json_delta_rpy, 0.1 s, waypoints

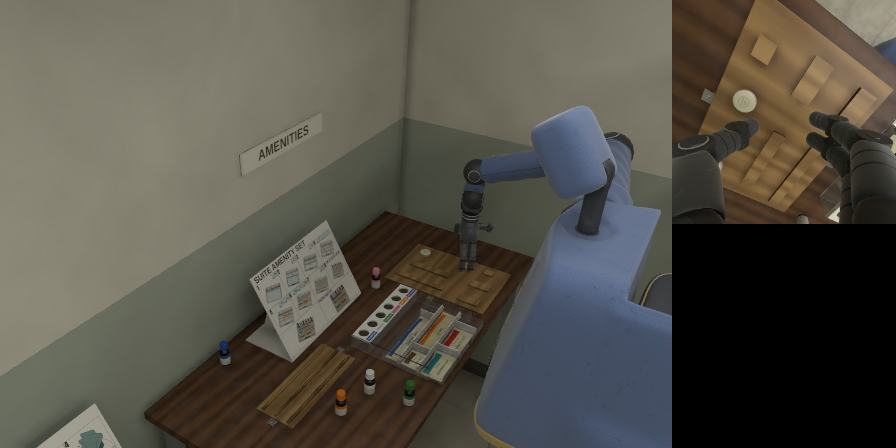R 538 -741 83, 0 0 -100, -47 89 0, 64, tips 0 -44 176, 15 42 178, -15 42 178. Base. Camera -95 1083 1365, 47 -72 -52, -84 -55 0

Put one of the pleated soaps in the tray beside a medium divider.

{"arm": {"position": {"x": 16.5, "y": -61.7, "z": -1.2}, "rotation": {"roll": -0.5, "pitch": 0.1, "yaw": 15.3}, "thumb": {"thumb_x": 0.0, "thumb_y": -0.3, "thumb_z": 0.2}, "index": {"index_x": 0.0, "index_y": 0.4, "index_z": 0.0}, "middle": {"middle_x": 0.0, "middle_y": 0.0, "middle_z": 0.3}}, "base": {"forward": -0.4, "left": 0.0, "turn_left": 0.0}}
